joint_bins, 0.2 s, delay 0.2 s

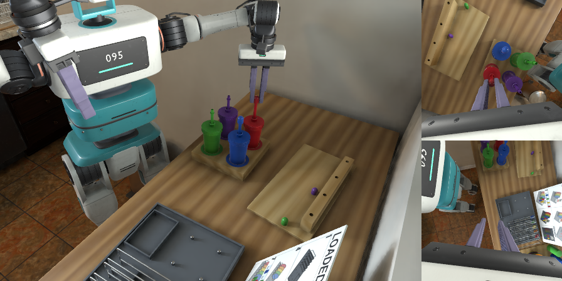R joints 137 44 -97 102 -46 99 -26, 359 -156 1228, 0 18 -98, 100 -1 0, 36. L joints 110 77 -89 119 -75 106 5, 352 355 1066, 0 0 -100, -63 -78 0, 17. Torso joints 383. Base. Camera 956 -281 1578, -63 47 -62, 60 80 1

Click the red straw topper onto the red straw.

128 128 128 128 128 128 128 72 123 130 126 131 124 123 128 0 128 128 128 128
